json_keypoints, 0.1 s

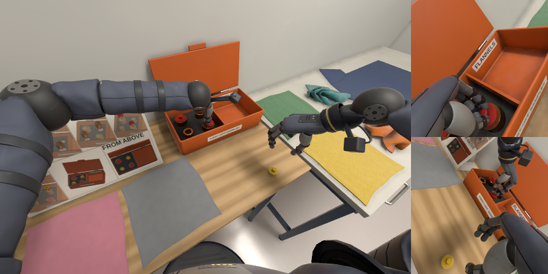R 383 -290 984, 0 0 -100, 64 77 0, 47, tips 15 16 125, 24 78 126, 6 78 126, -10 40 66, -21 39 60. L 578 -83 945, 2 -7 -100, -99 17 -3, 0, tips 16 -34 125, 24 -56 126, 5 -41 122, -10 -43 56, -22 -42 51. Base. Head -8 50. Camera 126 -11 1384, 64 -9 -77, -14 -99 0
{"right": {"points": [382.8, -289.5, 1104.1, 362.2, -315.5, 984.1, 404.7, -263.8, 984.2], "thumb": [15.3, 15.9, 124.7], "index": [24.0, 77.6, 125.8], "middle": [6.2, 77.9, 126.0], "ring": [-9.7, 40.2, 65.7], "little": [-20.9, 39.5, 59.7]}, "left": {"points": [575.0, -74.4, 1064.6, 567.8, -81.0, 944.6, 587.5, -84.3, 945.2], "thumb": [15.9, -34.4, 124.5], "index": [24.3, -55.6, 126.1], "middle": [5.2, -40.7, 122.2], "ring": [-10.1, -43.3, 55.8], "little": [-21.9, -41.6, 51.2]}, "base": [0.0, 0.0, 0.000], "head": [-0.139, 0.874]}

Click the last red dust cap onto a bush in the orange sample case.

{"right": {"points": [382.8, -289.2, 1104.2, 362.1, -315.2, 984.1, 404.6, -263.6, 984.3], "thumb": [15.2, 16.0, 124.7], "index": [23.9, 78.0, 125.8], "middle": [6.3, 78.2, 126.0], "ring": [-9.8, 40.2, 65.5], "little": [-21.0, 39.5, 59.4]}, "left": {"points": [575.1, -74.6, 1062.4, 567.9, -81.1, 942.4, 587.7, -84.5, 943.1], "thumb": [18.2, -45.7, 121.0], "index": [21.6, -44.4, 121.3], "middle": [5.2, -40.8, 122.4], "ring": [-10.2, -43.6, 55.5], "little": [-21.2, -40.8, 51.8]}}
